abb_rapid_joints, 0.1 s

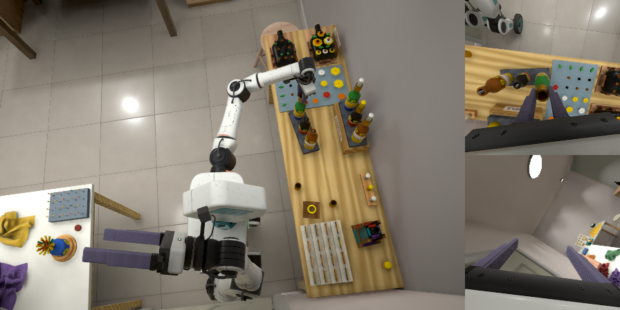R joints 156 -3 -15 32 10 69 -121, -105 -147 1023, -97 8 24, -20 36 -91, 128. L joints 101 81 -83 76 -93 107 -164, 403 591 222, 1 1 -100, -36 93 0, 31. Torso joints 312. Base. Camera 224 -209 1694, -10 33 -94, 99 0 -10
T_ROB_R: MoveAbsJ [155.6,-3.2,-14.6,31.9,9.8,68.6,-120.5], vmax, fine, tool0;
T_ROB_R: g_MoveTo 128.0;
T_ROB_L: MoveAbsJ [101.0,80.8,-83.3,76.1,-93.0,107.0,-163.8], vmax, fine, tool0;
T_ROB_L: g_MoveTo 31.0;
Set_torso [311.6];
Set_base [0.0,0.0,0.0];

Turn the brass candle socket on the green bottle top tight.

T_ROB_R: MoveAbsJ [155.6,-3.2,-14.6,31.9,9.8,68.7,-120.5], vmax, fine, tool0;
T_ROB_L: MoveAbsJ [101.0,80.8,-83.3,76.1,-92.9,107.0,-163.5], vmax, fine, tool0;
T_ROB_L: g_MoveTo 46.0;
Set_base [-0.1,0.0,0.0];
